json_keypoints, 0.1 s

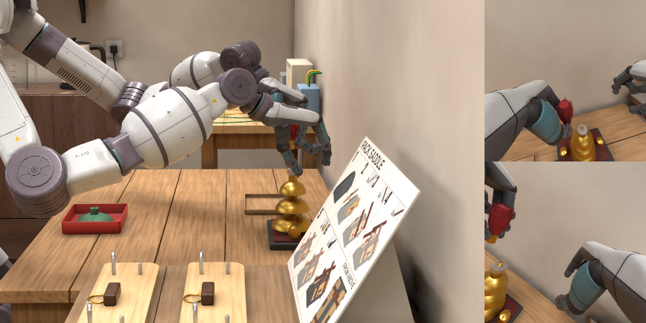R 842 -342 226, 32 2 -95, 95 4 32, 28, tips 21 25 153, 22 92 155, 8 54 93. L 831 -144 243, -1 -40 -91, -100 5 -1, 0, tips 22 -44 152, 24 -74 154, 9 -56 78. Base. Camera 492 -1942 590, 12 97 -22, 99 -12 0
{"right": {"points": [804.0, -344.8, 339.3, 819.6, -343.4, 218.0, 864.6, -341.3, 233.1], "thumb": [21.0, 24.8, 153.5], "index": [21.8, 91.6, 155.0], "middle": [8.3, 54.0, 93.0]}, "left": {"points": [833.0, -95.1, 352.9, 821.3, -143.1, 243.1, 841.4, -144.1, 243.2], "thumb": [21.9, -44.4, 152.3], "index": [24.0, -73.8, 153.9], "middle": [8.7, -56.0, 78.5]}, "base": [0.0, 0.0, 0.000]}

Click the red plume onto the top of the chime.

{"right": {"points": [802.2, -358.7, 338.5, 820.6, -356.7, 217.5, 865.5, -351.7, 233.9], "thumb": [21.1, 24.2, 153.4], "index": [21.5, 91.7, 155.0], "middle": [8.2, 54.1, 92.4]}, "left": {"points": [830.9, -114.9, 347.9, 818.9, -162.9, 238.1, 838.8, -164.0, 238.2], "thumb": [25.4, -64.4, 145.2], "index": [27.0, -54.8, 147.0], "middle": [8.7, -56.1, 78.5]}}
